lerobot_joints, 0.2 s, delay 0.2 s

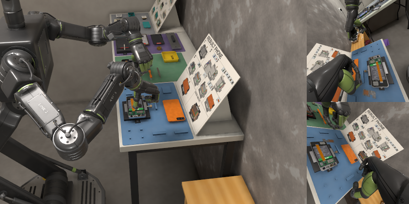R joints 55 51 -48 118 61 -78 25, 474 -171 143, 0 0 -100, 86 51 0, 25, tips 17 19 107, 17 74 108, 6 43 74, -10 41 66, -22 40 59. L joints 59 30 -48 104 74 -81 -9, 472 51 155, 0 -1 -100, -37 93 -1, 0, tips 18 -40 106, 19 -51 108, 7 -44 69, -10 -41 61, -22 -40 55. Torso joints 391. Base. Camera 372 -1207 868, 10 82 -56, 99 -13 -1
{"right_j1.pos": 54.7, "right_j2.pos": 50.7, "right_j3.pos": -47.6, "right_j4.pos": 118.0, "right_j5.pos": 60.6, "right_j6.pos": -77.6, "right_j7.pos": 24.6, "right_grip.pos": 26, "right_thumb_x.pos": 16.6, "right_thumb_y.pos": 19.1, "right_thumb_z.pos": 106.7, "right_index_x.pos": 16.6, "right_index_y.pos": 74.0, "right_index_z.pos": 107.6, "right_middle_x.pos": 6.0, "right_middle_y.pos": 43.4, "right_middle_z.pos": 74.3, "right_ring_x.pos": -9.7, "right_ring_y.pos": 40.6, "right_ring_z.pos": 66.0, "right_little_x.pos": -21.7, "right_little_y.pos": 39.6, "right_little_z.pos": 59.1, "left_j1.pos": 59.4, "left_j2.pos": 30.3, "left_j3.pos": -47.9, "left_j4.pos": 103.7, "left_j5.pos": 74.0, "left_j6.pos": -81.4, "left_j7.pos": -9.4, "left_grip.pos": 0, "left_thumb_x.pos": 17.6, "left_thumb_y.pos": -39.7, "left_thumb_z.pos": 106.3, "left_index_x.pos": 19.2, "left_index_y.pos": -51.1, "left_index_z.pos": 107.8, "left_middle_x.pos": 6.7, "left_middle_y.pos": -43.7, "left_middle_z.pos": 68.7, "left_ring_x.pos": -9.9, "left_ring_y.pos": -41.1, "left_ring_z.pos": 60.7, "left_little_x.pos": -21.7, "left_little_y.pos": -40.0, "left_little_z.pos": 54.9, "t1.pos": 391.5, "forward.pos": 0.0, "left.pos": 0.0, "turn_left.pos": 0.0}

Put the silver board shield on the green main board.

{"right_j1.pos": 54.8, "right_j2.pos": 50.6, "right_j3.pos": -47.6, "right_j4.pos": 118.0, "right_j5.pos": 60.6, "right_j6.pos": -77.6, "right_j7.pos": 24.6, "right_grip.pos": 26, "right_thumb_x.pos": 16.4, "right_thumb_y.pos": 19.2, "right_thumb_z.pos": 107.1, "right_index_x.pos": 16.6, "right_index_y.pos": 74.1, "right_index_z.pos": 107.6, "right_middle_x.pos": 6.2, "right_middle_y.pos": 43.5, "right_middle_z.pos": 73.8, "right_ring_x.pos": -9.7, "right_ring_y.pos": 40.6, "right_ring_z.pos": 65.7, "right_little_x.pos": -21.4, "right_little_y.pos": 39.7, "right_little_z.pos": 58.4, "left_j1.pos": 55.3, "left_j2.pos": 38.8, "left_j3.pos": -45.0, "left_j4.pos": 111.7, "left_j5.pos": 66.8, "left_j6.pos": -80.8, "left_j7.pos": 5.8, "left_grip.pos": 0, "left_thumb_x.pos": 17.4, "left_thumb_y.pos": -41.6, "left_thumb_z.pos": 105.0, "left_index_x.pos": 19.4, "left_index_y.pos": -48.8, "left_index_z.pos": 106.5, "left_middle_x.pos": 6.6, "left_middle_y.pos": -43.6, "left_middle_z.pos": 68.5, "left_ring_x.pos": -10.0, "left_ring_y.pos": -41.2, "left_ring_z.pos": 60.8, "left_little_x.pos": -21.4, "left_little_y.pos": -39.9, "left_little_z.pos": 55.2, "t1.pos": 391.5, "forward.pos": 0.0, "left.pos": 0.0, "turn_left.pos": 0.0}
